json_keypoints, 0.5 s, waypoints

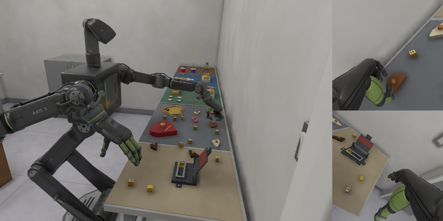R 289 -422 202, 0 0 -100, 100 -1 0, 96, tips 15 -12 123, 21 106 124, 4 106 125, -13 107 122, -28 104 102. L 626 295 29, 1 -1 -100, -97 25 -1, 12, tips 17 -28 106, 17 -66 108, 7 -44 74, -10 -40 66, -22 -39 60. Base. Camera 513 -1000 611, -13 92 -38, 99 15 3
{"right": {"points": [288.5, -421.8, 322.4, 230.6, -421.9, 202.4, 346.5, -423.0, 202.4], "thumb": [14.9, -12.1, 123.1], "index": [21.1, 105.7, 124.2], "middle": [4.0, 106.3, 125.3], "ring": [-12.5, 106.7, 121.6], "little": [-28.1, 104.4, 102.2]}, "left": {"points": [625.4, 296.6, 149.3, 610.6, 299.5, 29.2, 641.8, 291.5, 29.5], "thumb": [17.3, -27.8, 106.4], "index": [17.4, -66.4, 107.7], "middle": [6.6, -43.7, 73.8], "ring": [-10.2, -40.0, 65.8], "little": [-21.8, -39.1, 59.9]}, "base": [0.0, 0.0, 0.000]}

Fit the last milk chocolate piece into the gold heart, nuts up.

{"right": {"thumb": [14.9, -12.0, 123.1]}, "left": {"points": [622.5, 288.8, 129.1, 607.6, 291.6, 9.0, 638.9, 283.6, 9.3], "thumb": [17.4, -28.1, 106.3], "index": [17.3, -66.7, 107.6], "middle": [6.6, -43.6, 73.2], "ring": [-10.2, -39.9, 65.8], "little": [-21.5, -39.1, 60.0]}, "base": [-0.2, 0.2, 0.000]}
